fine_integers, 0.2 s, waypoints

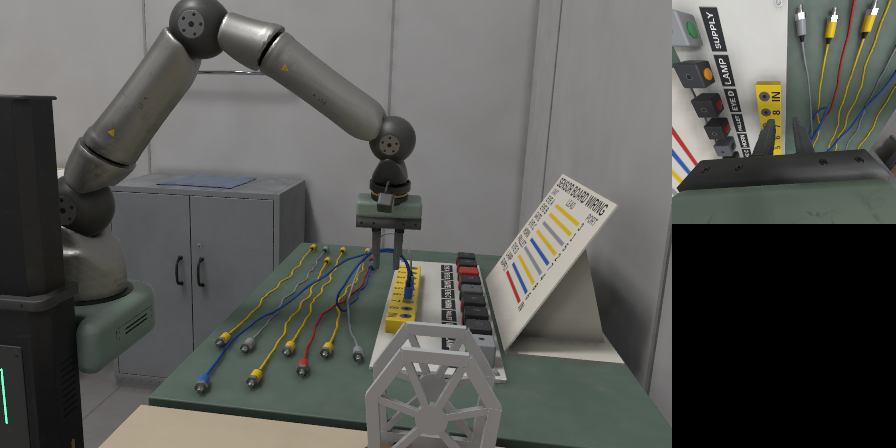R 119 -542 134, 19 2 -98, -10 100 0, 24. Base. Camera -896 -620 413, 97 16 -21, 17 -98 3
11925,-54231,13422,-1411,29473,139,2394,0,0,0

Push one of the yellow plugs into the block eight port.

10386,-52336,12643,-1208,30976,65,2394,3,1,0
